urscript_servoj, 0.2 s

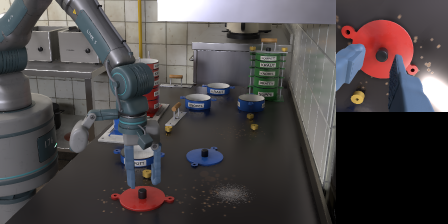R joints 36 48 83 0 48 -143, 548 -373 50, 0 0 -100, -96 -29 0, 40. Torso joints 19. Base. Camera 736 -1196 505, -12 94 -32, 99 13 0
servoj([0.6230, 0.8434, 1.4541, -0.0032, 0.8434, -2.4886])
rq_move(142)
set_torso([0.019])
set_base([0.000, 0.000, 0.0000])

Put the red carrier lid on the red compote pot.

servoj([0.6208, 0.8655, 1.4603, -0.0032, 0.8152, -2.4863])
